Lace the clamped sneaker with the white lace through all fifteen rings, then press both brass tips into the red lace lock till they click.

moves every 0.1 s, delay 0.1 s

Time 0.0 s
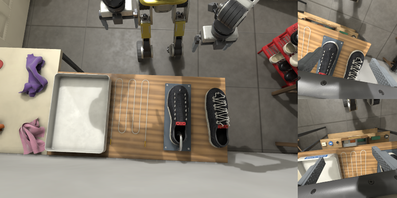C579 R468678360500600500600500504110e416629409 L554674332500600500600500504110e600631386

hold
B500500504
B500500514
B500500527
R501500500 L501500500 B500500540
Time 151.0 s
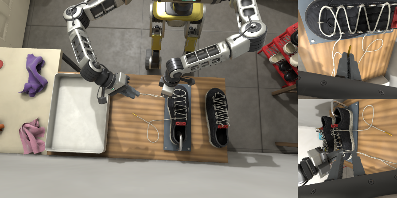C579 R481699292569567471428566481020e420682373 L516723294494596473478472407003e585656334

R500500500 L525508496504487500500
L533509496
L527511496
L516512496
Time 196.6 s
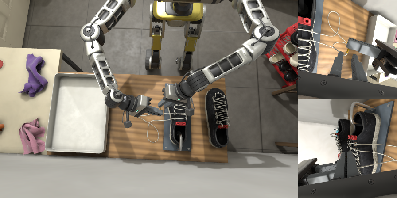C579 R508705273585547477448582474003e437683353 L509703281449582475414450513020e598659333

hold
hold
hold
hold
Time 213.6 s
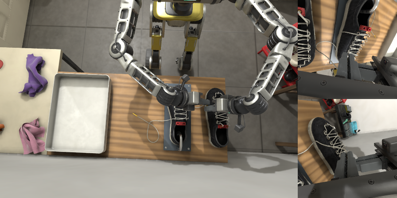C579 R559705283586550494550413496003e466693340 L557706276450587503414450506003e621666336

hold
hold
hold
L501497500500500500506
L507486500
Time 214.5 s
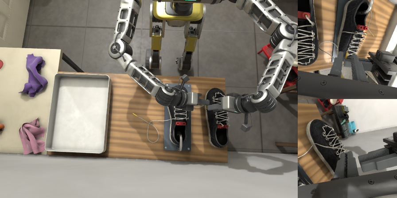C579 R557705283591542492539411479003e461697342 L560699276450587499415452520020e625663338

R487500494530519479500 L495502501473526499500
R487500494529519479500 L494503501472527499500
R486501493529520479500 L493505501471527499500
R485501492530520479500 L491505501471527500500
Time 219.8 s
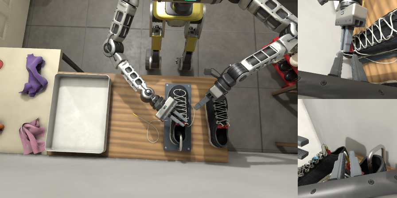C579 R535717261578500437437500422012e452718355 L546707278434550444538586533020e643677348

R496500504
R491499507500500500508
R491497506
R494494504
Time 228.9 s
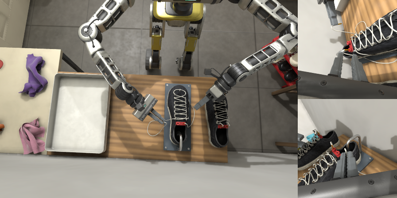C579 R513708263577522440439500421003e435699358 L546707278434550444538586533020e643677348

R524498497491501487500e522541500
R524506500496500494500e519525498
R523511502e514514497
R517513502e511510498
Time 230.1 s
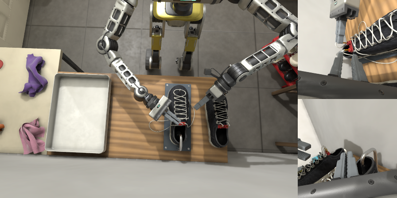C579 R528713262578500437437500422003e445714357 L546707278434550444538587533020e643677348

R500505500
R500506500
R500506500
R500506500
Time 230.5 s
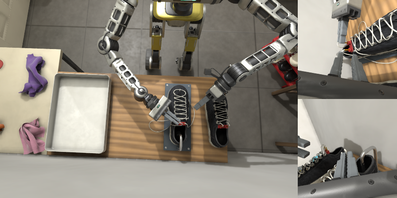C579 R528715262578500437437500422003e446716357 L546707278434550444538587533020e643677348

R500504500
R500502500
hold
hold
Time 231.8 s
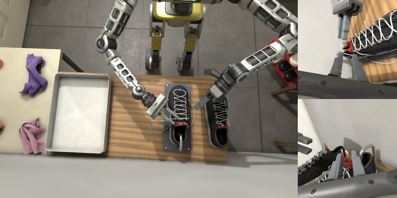C579 R525714264578500437437500422020e444716359 L546707278434550444538586533020e643677348

R508498494
R507501495
R505500496
hold
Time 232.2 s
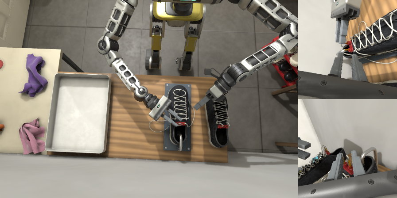C579 R529713262578500437437500422020e447715357 L546707278434550444538586533020e643677348

hold
hold
hold
hold
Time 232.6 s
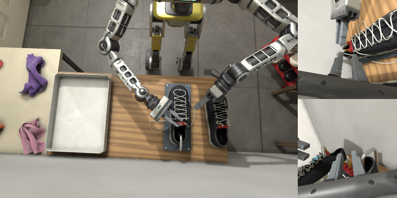C579 R529713262578500437437500422020e447715356 L546707278434550444538586533020e643677348

hold
hold
hold
hold
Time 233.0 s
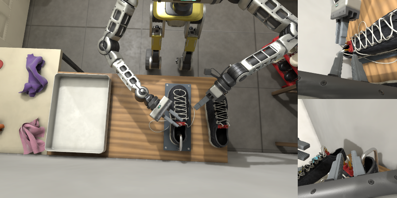C579 R529713262578500437437500422020e447715356 L546707278434550444538586533020e643677348

hold
hold
hold
hold
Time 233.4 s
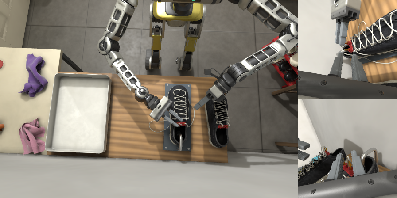C579 R529713262578500437437500422020e447715356 L546707278434550444538586533020e643677348

hold
hold
hold
hold
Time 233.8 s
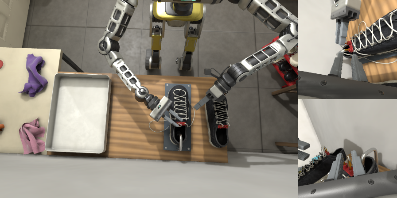C579 R529713262578500437437500422020e447715356 L546707278434550444538586533020e643677348

hold
hold
hold
hold
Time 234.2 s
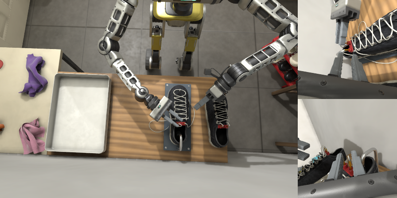C579 R529713262578500437437500422020e447715356 L546707278434550444538586533020e643677348

hold
hold
hold
hold
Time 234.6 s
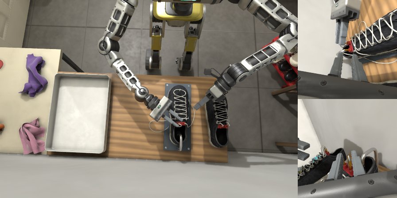C579 R529713262578500437437500422020e447715356 L546707278434550444538586533020e643677348

hold
hold
hold
hold
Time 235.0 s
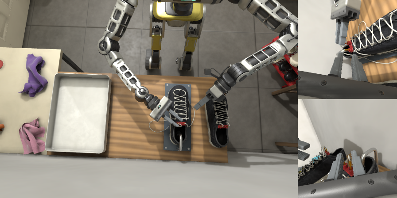C579 R529713262578500437437500422020e447715356 L546707278434550444538586533020e643677348

hold
hold
hold
hold
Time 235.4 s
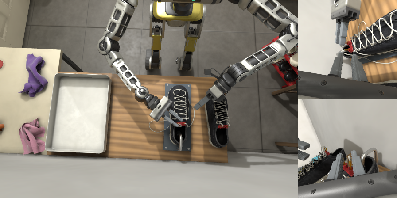C579 R529713262578500437437500422020e447715356 L546707278434550444538586533020e643677348

hold
hold
hold
hold
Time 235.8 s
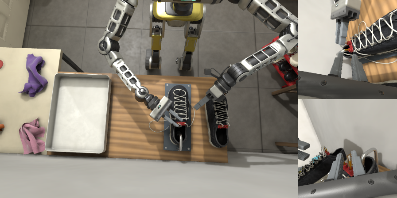C579 R529713262578500437437500422020e447715356 L546707278434550444538586533020e643677348

R500500500500500500480
hold
hold
hold
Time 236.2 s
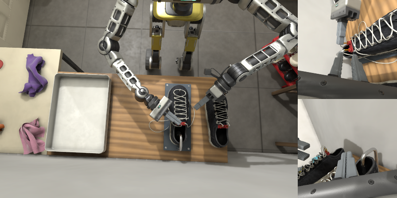C579 R529713262578500437437500422000e447715356 L546707278434550444538586533020e643677348

hold
R499501500
hold
R499503500
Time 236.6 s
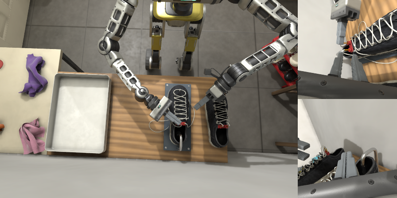C579 R529713262578500437437500422000e447715357 L546707278434550444538586533020e643677348

R500505500
R501507500
R500509500
R500512500
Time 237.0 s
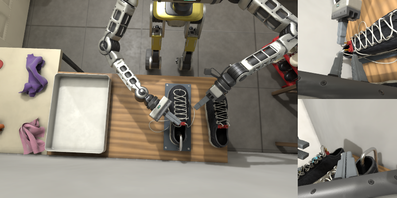C579 R529714262578499437437500422000e448717357 L546707278434550444538587532020e643677348

R500514500
R500516500
R500516500
hold
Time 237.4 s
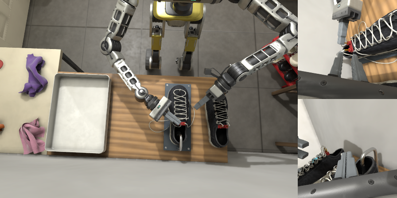C579 R528714262578497437437499422000e449719358 L546707278434550444538587532020e643677348

hold
R500512500
R500508500
R500505500
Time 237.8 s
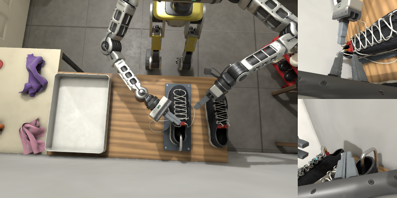C579 R528714262578497437437499422000e448718357 L546707278434550444538587532020e643677348

R500502500502500502514
hold
hold
hold
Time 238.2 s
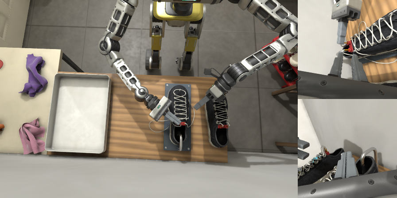C579 R528714262578499437437500422000e447716357 L546707278434550444538587533020e643677348

hold
hold
hold
hold
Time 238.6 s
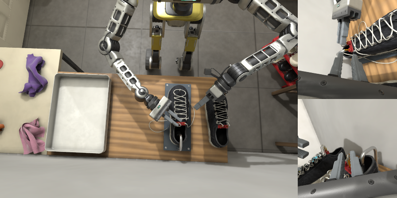C579 R528715262578500437437500422014e447716357 L546707278434550444538586533020e643677348

hold
R496499503
R491499507500500500516
R486499510
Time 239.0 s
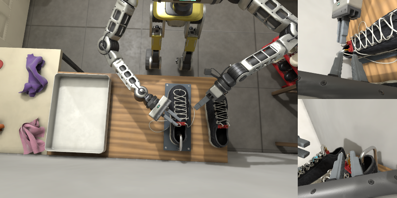C579 R527714263578500437437500422016e445716358 L546707278434550444538587533020e643677348

R485497511
R488496510
R491497508
R495499504
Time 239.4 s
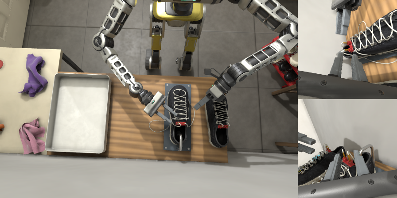C579 R521713268578500437437500422030e439715363 L546707278434550444538587533020e643677348

hold
R500500500
hold
R499499501501500501530 L501499501500500500540
R492495508505499507500 L506492506
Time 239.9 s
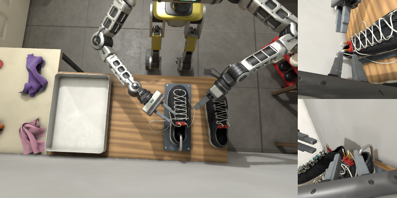C579 R521713268578501437437500422045e438714363 L546707278434550444538586533020e643677348

R483491515509499513500 L512484511
R476489518512500516500e469428504 L515481513
R470488522513500517500e474433513 L521481514
R463485527515501518500 L530480516
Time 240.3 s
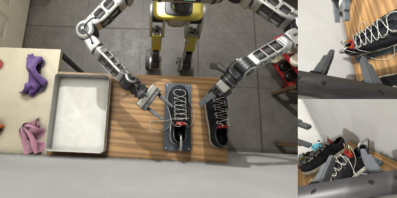C579 R511708276575528440438499422060e425686365 L553699283434550444538586533060e649674354

R459481531515501518500e480455527 L539485516
R458480532514500517500e483473529 L546496512
R462482529512500515500e487480526 L544503506
R469483526510499513500 L537505504
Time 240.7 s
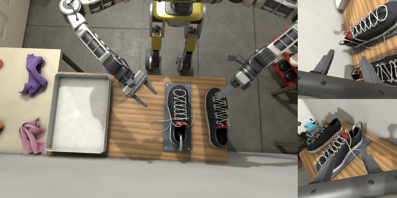C579 R493700290564557448437500423060e417671378 L572696288434550444538587532060e660676369

R480489518507499509500 L524503503
R492496507
hold
L500500499
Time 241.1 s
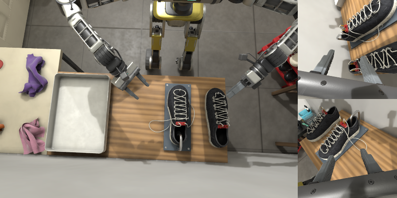C579 R488697295559565452437500422060e416669381 L578697289434550444538587533060e662677373

hold
hold
hold
hold
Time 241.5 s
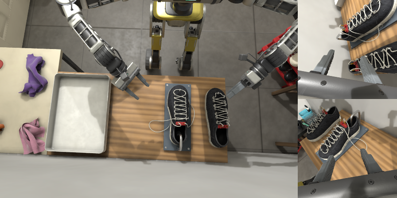C579 R488697295559565452437500422060e416669381 L578697289434550444538586533060e662677373

hold
hold
hold
hold
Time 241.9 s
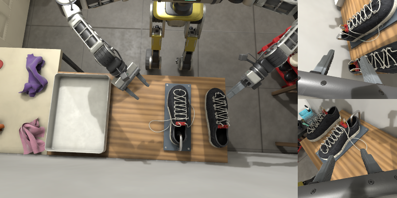C579 R488697295560565452437500422060e416669381 L578697289434550444538586533060e662677373

hold
hold
hold
hold
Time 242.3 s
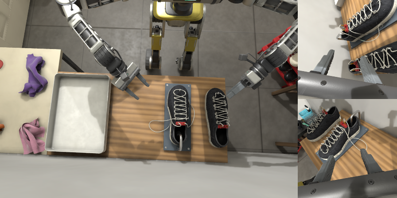C579 R488697295560565452437500422060e416669381 L578697289434550444538586533060e662677373

done
